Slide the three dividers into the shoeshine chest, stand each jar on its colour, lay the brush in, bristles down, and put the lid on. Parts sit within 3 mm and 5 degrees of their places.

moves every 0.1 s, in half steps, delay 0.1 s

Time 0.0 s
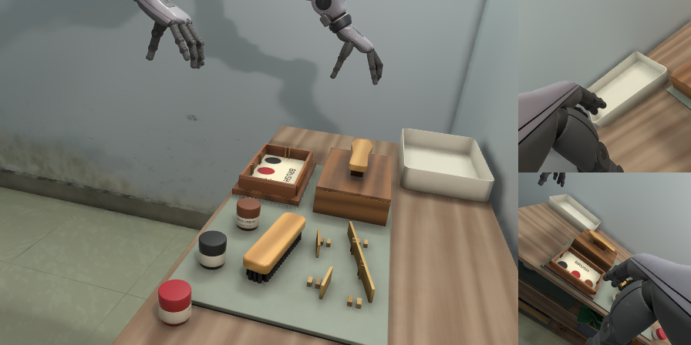C525 R458547499500600500596500471096t515488623i526605624m505606625r484606622l460602603e362462492 L574564559500600500404500529096t515512623i526395624m505394625r484394622l460398603e489501619

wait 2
Rr501490501l500498501
Rr504458494l505476507
Rr505437467l511447495
Rr503450447l512440467
Rr501478457l507462454
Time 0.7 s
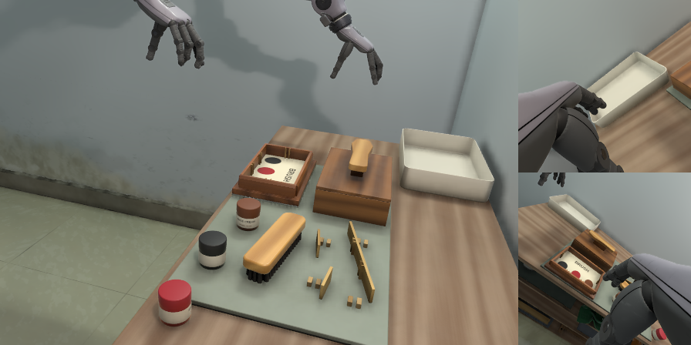C525 R458547499500600500596500471096t515488623i526605624m505606625r488562613l466574609e362462492 L574564559500600500404500529096t515512623i526395624m505394625r484394622l460398603e489501619

Rr500496480l501490466
Rr500499493l499502485
Rr500500495l500501494
B499499502
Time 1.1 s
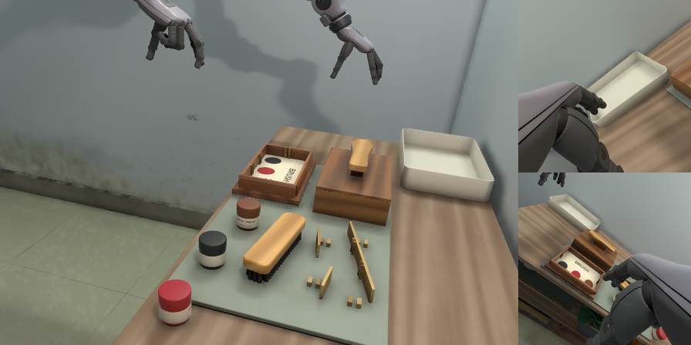C525 R458547499500600500596500471096t515488623i526605624m505606625r489539570l473538563e362462492 L574564559500600500404500529096t515512623i526395624m505394625r484394622l460398603e489501619

B497495506
Rl500500499 B493490513
B489485520
B486480527
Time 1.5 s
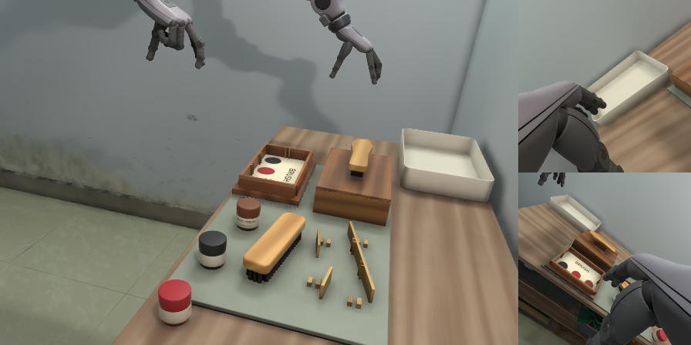C525 R458547498500600500596500473096t515488623i526605624m505606625r489540566l473537560e362462490 L573563560500600500404500527096t515512623i526395624m505394625r484394622l460398603e487501619

B483475533
B479469540
B476465546
B474460552
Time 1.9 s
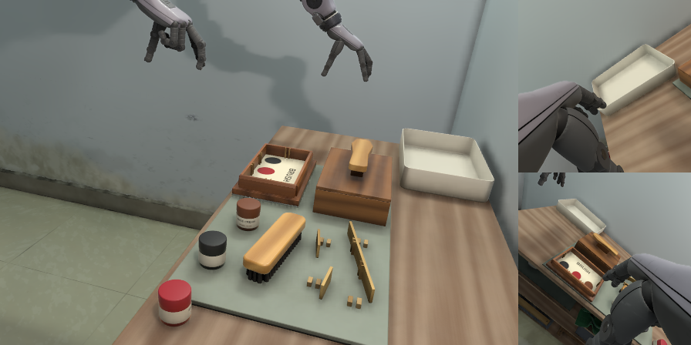C525 R458547494500600500598500482096t515488623i526605624m505606625r489540566l473538560e364462477 L567563566500600500402500518096t515512623i526395624m505394625r484394622l460398603e476501617

B472457557
B470453561
B468450565
B465445571
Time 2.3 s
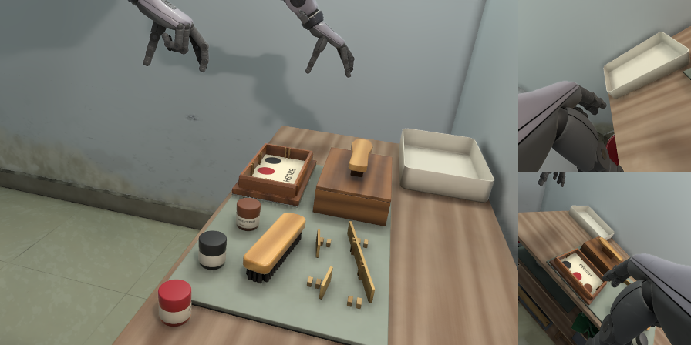C525 R460547487500600500600500498096t515488623i526605624m505606625r489540566l473538560e370462455 L556564575500600500400500502096t515512623i526395624m505394625r484394622l460398603e458501611

B464443573
B463441576
B462439579
B460437582
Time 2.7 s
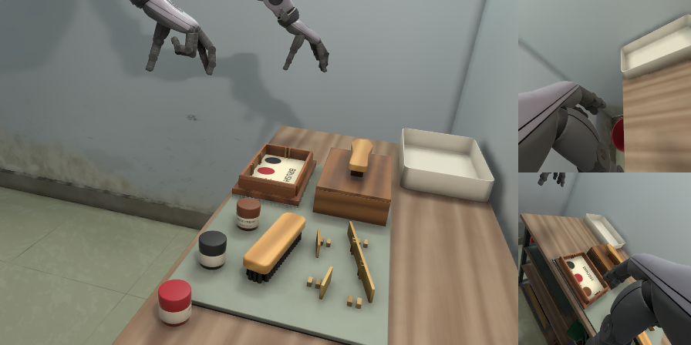C525 R464547478500600500598500519096t515488623i526605624m505606625r489540566l473538560e383462427 L539564584500600500402500481096t515512623i526395624m505394625r484394622l460398603e436501599

B460435584
B459434585
B460435583
B460435583
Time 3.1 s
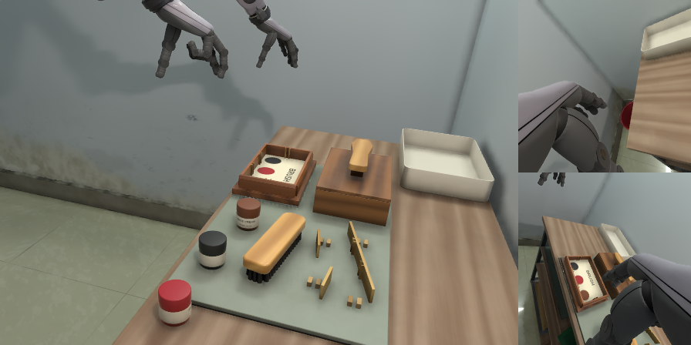C525 R471547469500600500591500542096t515488623i526605624m505606625r489540566l473538560e405462400 L518564590500600500409500458096t515512623i526395624m505394625r484394622l460398603e415501580

B460435583
B461437581
B462440578
B463441577
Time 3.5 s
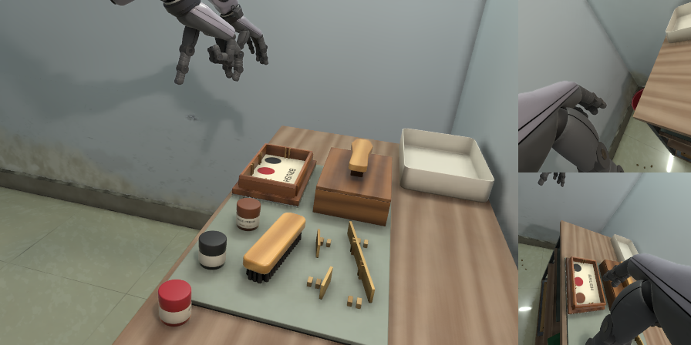C525 R480547461500600500578500562096t515488623i526605624m505606625r489540566l473538560e432462379 L497564591500600500422500438096t515512623i526395624m505394625r484394622l460398603e399501556

B464442575
B465444572
B467449566
B469453562
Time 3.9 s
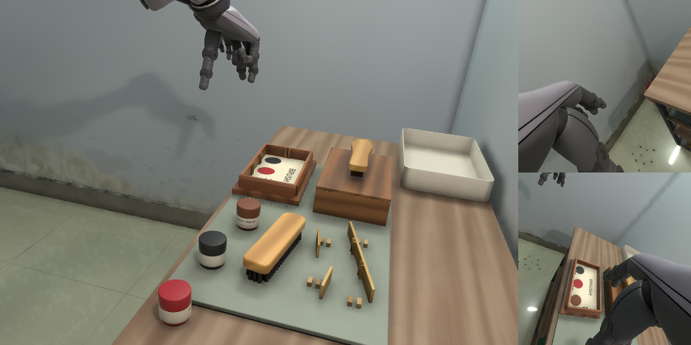C525 R490547457500600500563500578096t515488623i526605624m505606625r489540566l473538560e460462366 L478564587500600500437500422096t515512623i526395624m505394625r484394622l460398603e390501531

B471455559
B474460552
B477465546
B479469541
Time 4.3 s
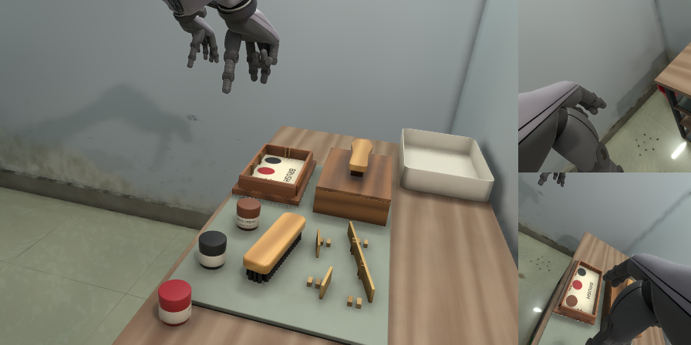C525 R498547455500600500549500587096t515488623i526605624m505606625r489540566l473538560e484462361 L464564581500600500451500413096t515512623i526395624m505394625r484394622l460398603e386501512

B482474535
B485479528
B488484522
B492489515
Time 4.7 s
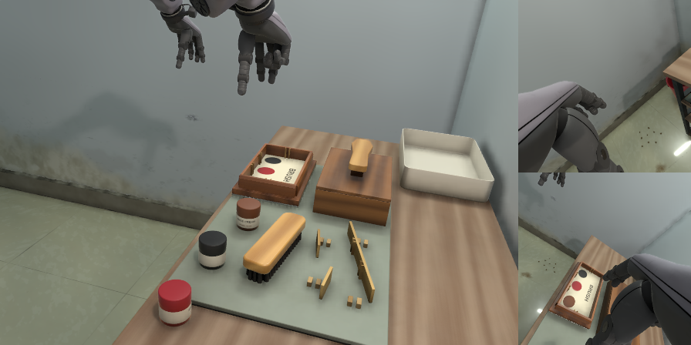C525 R502547455500600500539500592096t515488623i526605624m505606625r489540566l473538560e499462360 L455564577500600500461500408096t515512623i526395624m505394625r484394622l460398603e386501499

B496494508
hold
hold
hold
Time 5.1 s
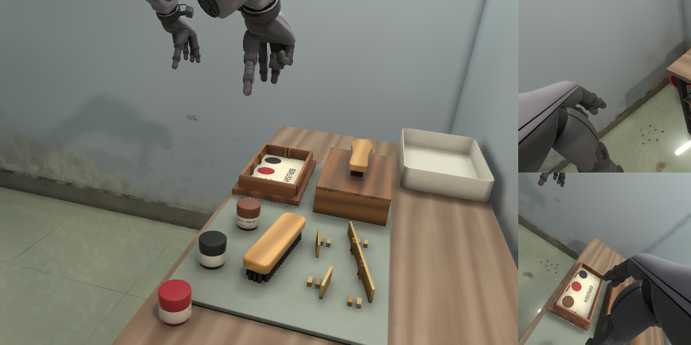C525 R504547455500600500536500593096t515488623i526605624m505606625r489540566l473538560e503462360 L453564575500600500464500407096t515512623i526395624m505394625r484394622l460398603e386501496

R509510492500506500500t500503501i500497501m500497500
R520524480500514500500t500507501i499493501m500493500
R535540469500524500500t500509501i499491501m500490500
R546550457500532500500t500510500i499490500m500489500
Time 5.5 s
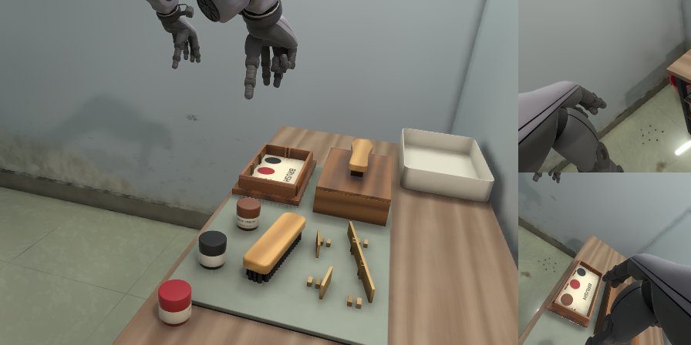C525 R506549453500600500541500591096t515491624i526602626m505603625r489540566l473538560e501463358 L453564576500600500464500407096t515512623i526395624m505394625r484394622l460398603e386501496

R554558451500536500500t500510500i499491500m500489500
R559562447500538500500t500511500i499490500m500489500
R558560449500540500500t500511500i499490500m500489500
R559560447498540499500t500511500i499490500m500489500
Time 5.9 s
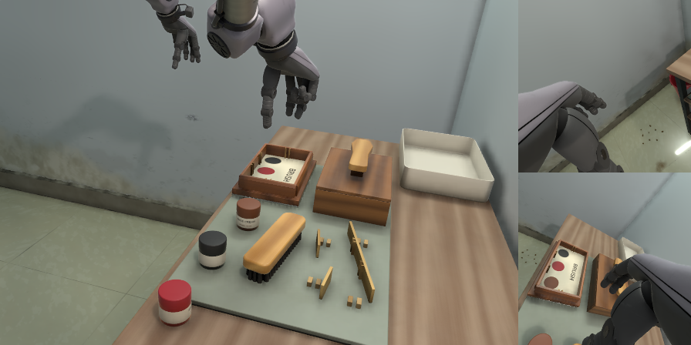C525 R516561444499600500562500579070t515504624i524589626m505589625r489540566l473538560e493469356 L453564575500600500464500407096t515512623i526395624m505394625r484394622l460398603e386501496

R558560446500538497500t500511500i499490500m500489500
R558560446501538498500t500510500i499489500m500489500
R558560446500540500500t500510500i499489500m500489500
R558560449500540500500t500509500i499489500m500490500
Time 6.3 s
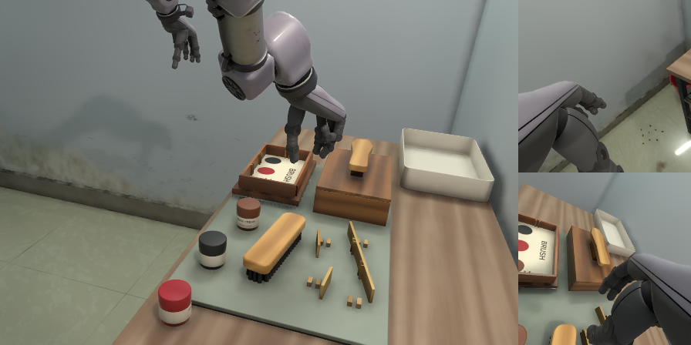C525 R529573433500600500581500558043t515517624i523576626m505575625r489540566l473538560e487477356 L453564575500600500464500407096t515512623i526395624m505394625r484394622l460398603e386501496

R558564449498540499500t500510500i499494500m500495500
R556564448498540499500t500503500i499494500m500495500
R553564452498538499500t500503500
R551564454498538499500i500497499m500498499
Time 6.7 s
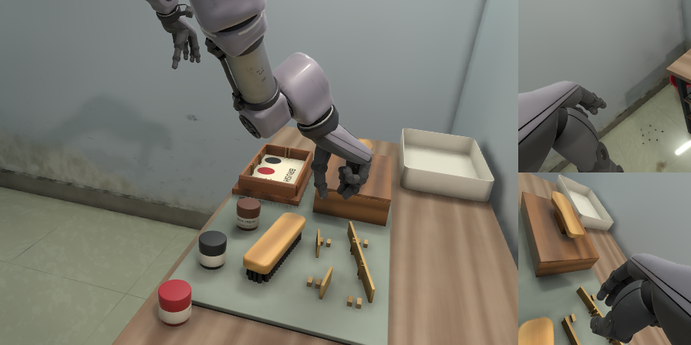C525 R540586422499600500595501533023t515528624i522565626m505566625r489540566l473538560e483486361 L453564575500600500464500407096t515512623i526395624m505394625r484394622l460398603e386501496

R542560462498534499500t500510498i500495498m500496498r500501498l500500498
R535552469498528499500t500502500i500501500m500499500r500501500l500500499
R524540478500520500500t500503499i500499500m500499500
R515526487500514500500t500497501i500502501m500502501r500500501l500500501
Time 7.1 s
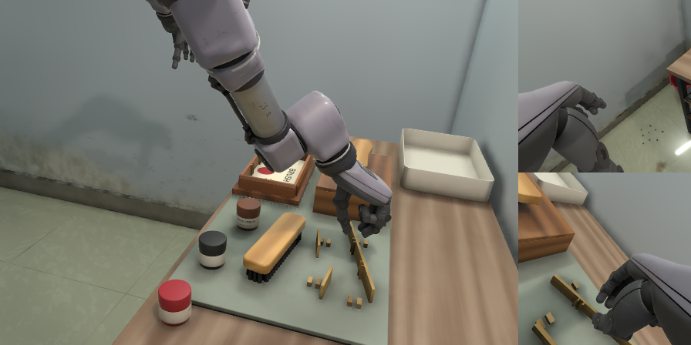C525 R549599414499600500600501509013t515533624i522561625m505561624r489540565l473538558e480496371 L453564576500600500464500407096t515512623i526395624m505394625r484394622l460398603e386501496

R508512493i500501500
R501504498498502499500
hold
hold
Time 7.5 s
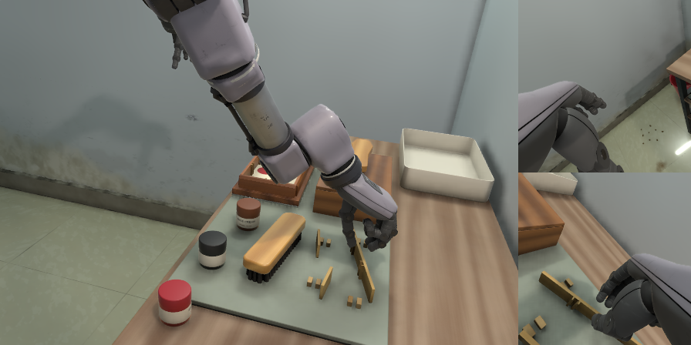C525 R552603412499600500600501503018t515530624i522563625m505563625r489540566l473538559e480499374 L453564575500600500464500407096t515512623i526395624m505394625r484394622l460398603e386501496

hold
hold
R503514500501500498500
R506528499t500503500i500499500m500499500
R503534500t500506500i500496500m500495500
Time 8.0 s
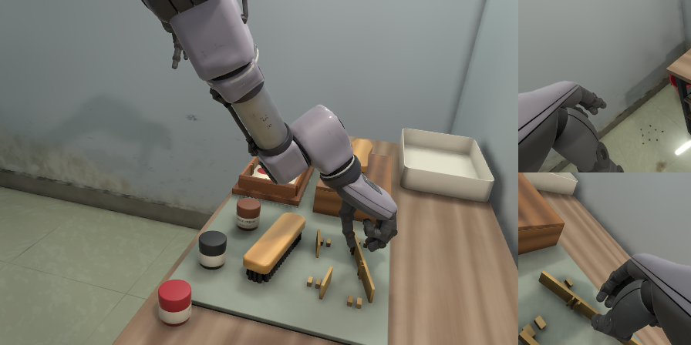C525 R552604412500600500600500503018t515530625i522563625m505563625r489540566l473538559e480500375 L453564575500600500464500407096t515512623i526395624m505394625r484394622l460398603e386501496

R500528500i500496500
R498518499t500505500i500495500m500495500
Rt500505500i500495500m500495500
Rt500505500i500495500m500495500
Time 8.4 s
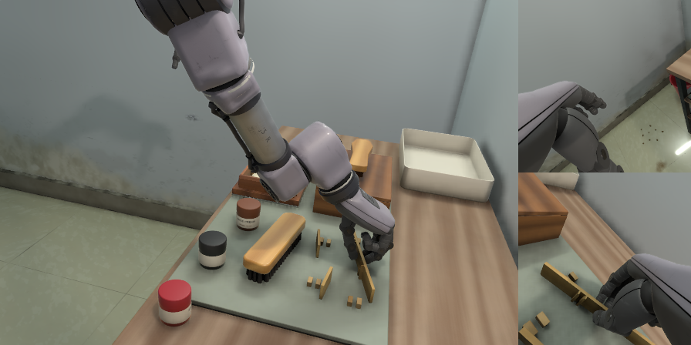C525 R552609412500600500600500503008t515536625i521559625m505558625r489540566l473538559e479504381 L453564576500600500464500407096t515512623i526395624m505394625r484394622l460398603e386501496

Rt500505500i500495500m500495500
Rt500502499i500499499m500499499
R500498500t501512495i500495497m500496497r500500499l500500499
R500488500t502521491i499491496m500492495r500500497l500500497
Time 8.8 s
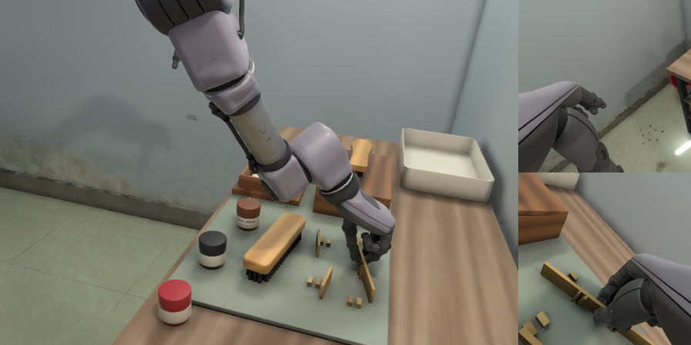C525 R552609412500600500600500503002t515538625i521555626m505555626r489540566l473538559e479504381 L453564575500600500464500407096t515512623i526395624m505394625r484394622l460398603e386501496

R500474500t503526488i499487495m500488494
R500458500t503524489r500500497
R500450500r500500497l500500498
R500454500l500500498
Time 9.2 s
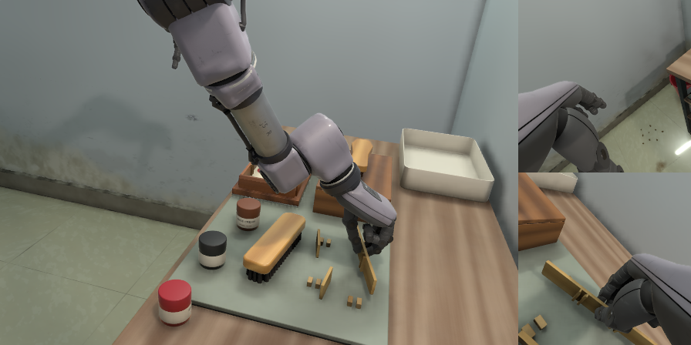C525 R552604412500600500600500502000t515541624i521555625m505554625r489540563l473538556e480500376 L453564576500600500464500407096t515512623i526395624m505394625r484394622l460398603e386501496

R500464500r500500497l500500498
R499482502l500501498
Rr500501497l500501498
R500500500
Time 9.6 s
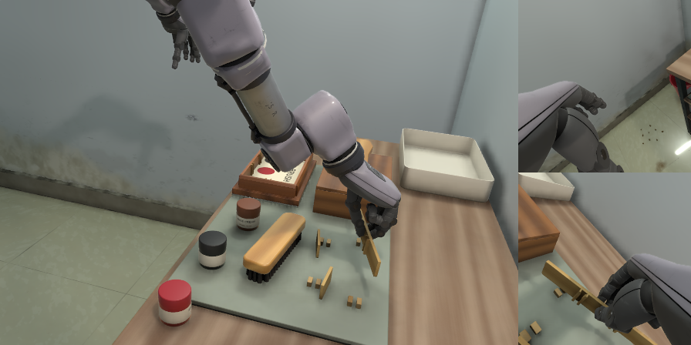C525 R552597412500600500600500503000t515541624i521555625m505554625r489541559l473538554e482495370 L453564575500600500464500407096t515512623i526395624m505394625r484394622l460398603e386501496

Rr500501498l500501498
R499498502
R496490512r500501498
R489480527500502500500
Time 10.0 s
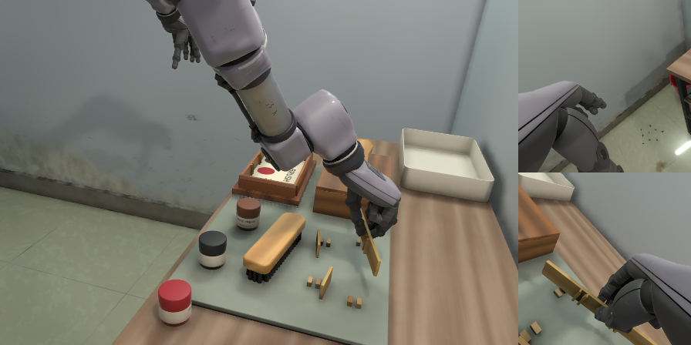C525 R552597412500600500600500503000t515541624i521555625m505554625r488542557l472539552e482495370 L453564575500600500464500407096t515512623i526395624m505394625r484394622l460398603e386501496

R482470552500506500500
R472468575501508498500
R466472593500508497500
R460482596500508497500
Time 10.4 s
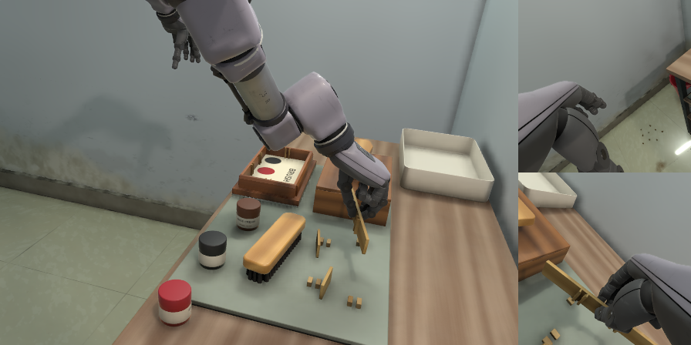C525 R548591422501600501600499499000t515541624i521555625m505554625r488543555l472539551e481495370 L453564575500600500464500407096t515512623i526395624m505394625r484394622l460398603e386501496

R461490602501508498500
R461496602500508500500
R461500602500508500500
R461504602500508497500
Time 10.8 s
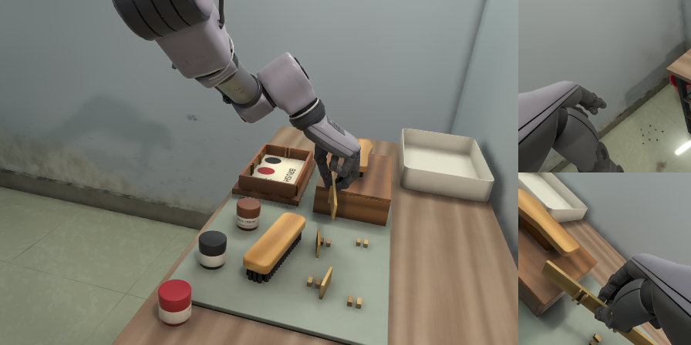C525 R540589442502600501600498493000t515541624i521555625m505554625r488542555l472539551e473506382 L453564575500600500464500407096t515512623i526395624m505394625r484394622l460398603e386501496

R461506602500508497500
R460506600501508498500
R461508602501508498500
R461510602501508498500
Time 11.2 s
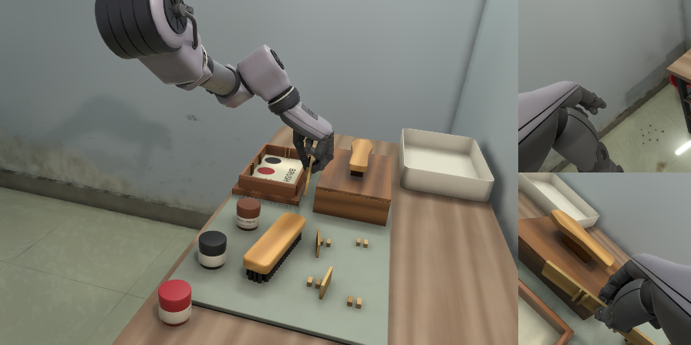C525 R532590463504600500599496487000t515541624i521555625m505554625r488543555l472539551e463516401 L453564576500600500464500407096t515512623i526395624m505394625r484394622l460398603e386501496

R462512600501508498500
R464514594498508499500
R467518581498508499500
R475518564501506498500t504523490i499486494l500501499
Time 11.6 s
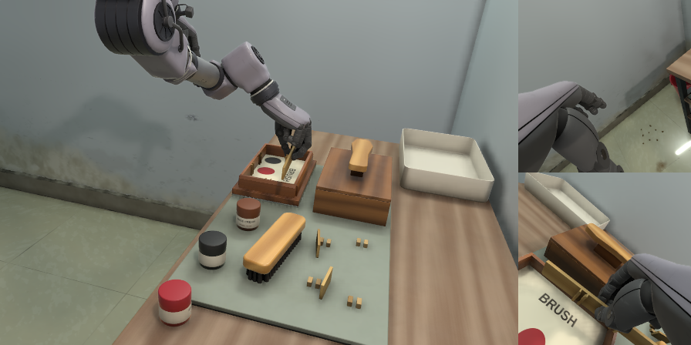C525 R524592484505600500598495481000t515541624i521555625m505554625r488542555l472539551e456519423 L453564575500600500464500407096t515512623i526395624m505394625r484394622l460398603e386501496

R483518545
R488514529500502500500
R495508513
hold
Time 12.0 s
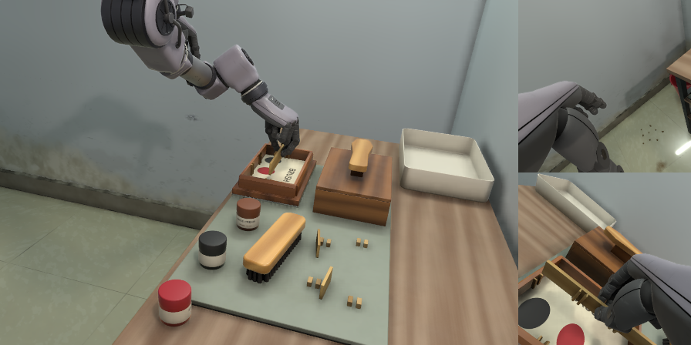C525 R520596494506600500597495478000t515540624i521555625m505554625r488542555l472540550e455518434 L453564576500600500464500407096t515512623i526395624m505394625r484394622l460398603e386501496

hold
hold
R501508498
R501516498
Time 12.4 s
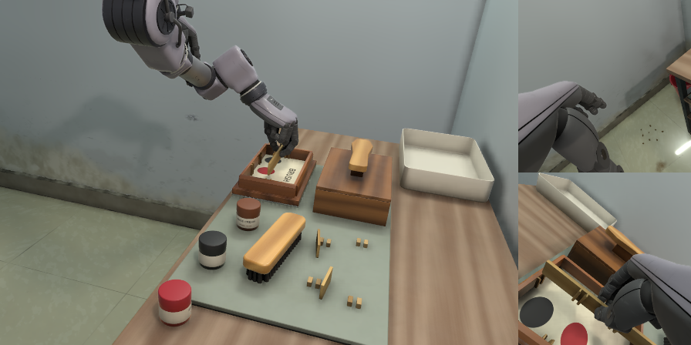C525 R520596495506600500597495478000t515540624i521555625m505554625r488542555l472540550e455518435 L453564575500600500464500407096t515512623i526395624m505394625r484394622l460398603e386501496

R501520498
R500522500
R500524500
R498530499
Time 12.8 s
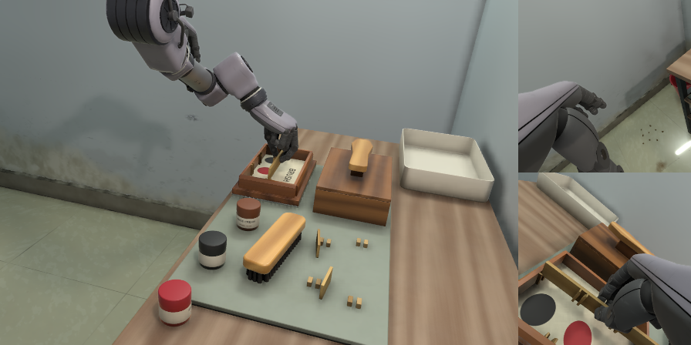C525 R520600495506600500597494478000t515540624i521555625m505554625r488542555l472540550e456517437 L453563576500600500464500407096t515512623i526395624m505394625r484394622l460398603e386501496

R498534499
R498532499
R500522497
hold
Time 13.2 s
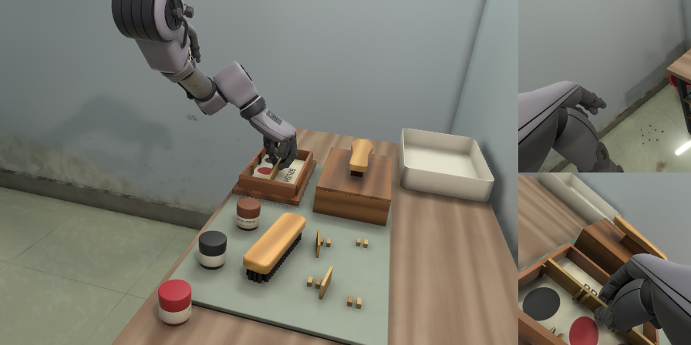C525 R520605495506600500597494478000t515540624i521555625m505554625r488542555l472540550e457517440 L453564576500600500464500407096t515512623i526395624m505394625r484394622l460398603e386501496

hold
R500512497t505527487i499485493m500488493
R500514497t505530485i499484493m500487493
R500516497i499483492
R498516496t505531484m500487493
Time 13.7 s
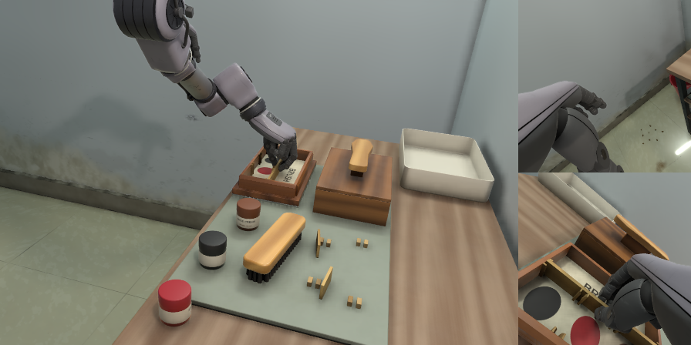C525 R520605495506600500597494478000t515540624i521554625m505553624r488542555l472540550e458516441 L453564576500600500464500407096t515512623i526395624m505394625r484394622l460398603e386501496

R498514496
Ri499485493
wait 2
R498512496t502517494i499492497m500493497
R498510496t500499500i500499500m500499500
Ri500501500m500501500
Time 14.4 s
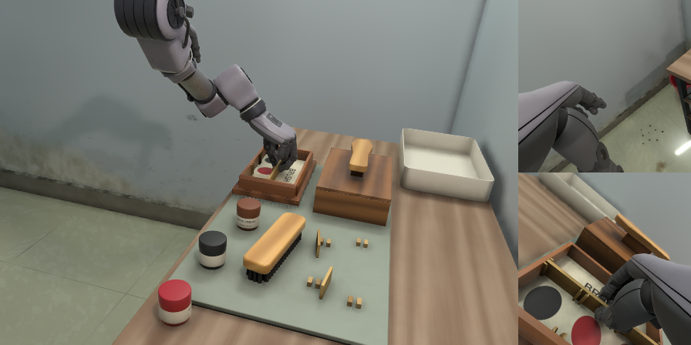C525 R520606495506600500597494478000t515540624i521555625m505554624r488542555l472540550e458516441 L453564576500600500464500407096t515512623i526395624m505394625r484394622l460398603e386501496

hold
Rt500500499i500501499m500501499
Ri500501500
Rt500497500i500504500m500504500
R500496500t500496500
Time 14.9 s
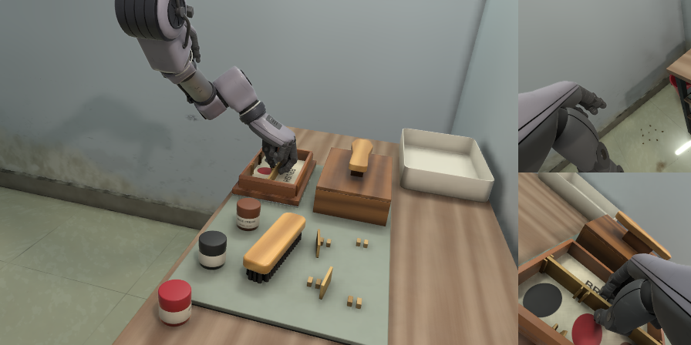C525 R520607495505600500597495478004t515537624i521557625m505556624r488542555l472540550e458516441 L453563576500600500464500407096t515512623i526395624m505394625r484394622l460398603e386501496

R500482500i500502500r500500501
R500466500r500498505l500499504
R501448493m500501501r500499505l500499505
R503440480t500497501i500503501m500503501r500499505l500499505
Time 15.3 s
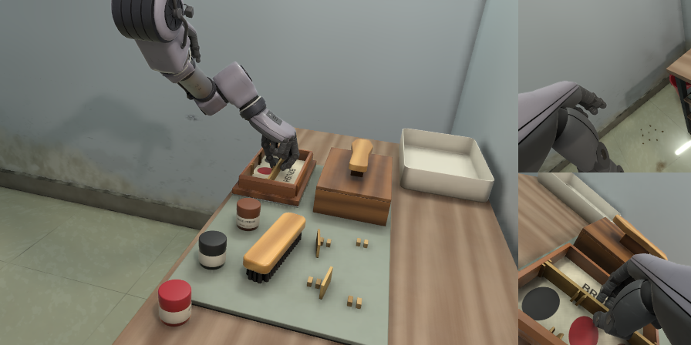C525 R520604495505600500597495478011t515534624i522560625m505559624r488542557l472540551e457517439 L453563575500600500464500407096t515512623i526395624m505394625r484394622l460398603e386501496

R508450445502504501500m500503501r500499506l500499504
R512468413500506503500m500503500l500499504
R515486393499506502500i500501500l500499503
R515496393499504502500
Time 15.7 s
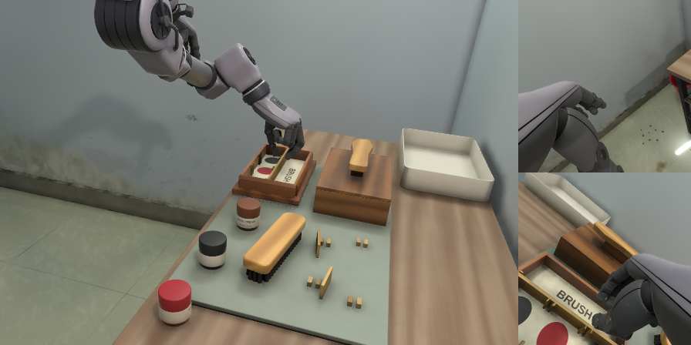C525 R521593484504600501597496476016t515531625i522562626m505562625r489540565l473538558e455519424 L453563576500600500464500407096t515512623i526395624m505394625r484394622l460398603e386501496

R515502393500504500500r500500501
R515506393500504500500
R515508393500504503500
R515508390500506503500
